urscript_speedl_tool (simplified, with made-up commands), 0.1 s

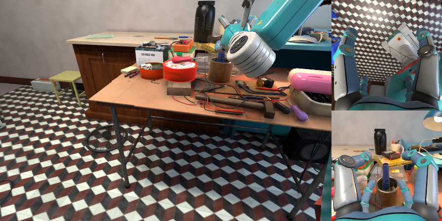R 202 61 559, 14 -9 99, 71 70 -3, 75, tips 0 -45 123, 45 0 123, 0 44 123, -44 0 123. L -175 -169 199, 0 100 0, 73 0 68, 126, tips 0 73 123, 73 0 123, 0 -73 123, -73 0 123. Camera 252, 0 52 85, 100 0 0

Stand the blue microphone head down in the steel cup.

right: speedl(in_tool([0.000, 0.000, 0.000, 0.00, 0.00, 0.00]), a=5)
right: rq_move(102)
right: set_thumb([0.000, 0.000, 0.000])
right: set_index([0.000, 0.000, 0.000])
right: set_middle([0.000, 0.000, 0.000])
right: set_ring([0.000, 0.000, 0.000])
left: speedl(in_tool([0.000, 0.000, 0.000, 0.00, 0.00, 0.00]), a=5)
left: rq_move(0)
left: set_thumb([0.000, 0.000, 0.000])
left: set_index([0.000, 0.000, 0.000])
left: set_middle([0.000, 0.000, 0.000])
left: set_ring([0.000, 0.000, 0.000])
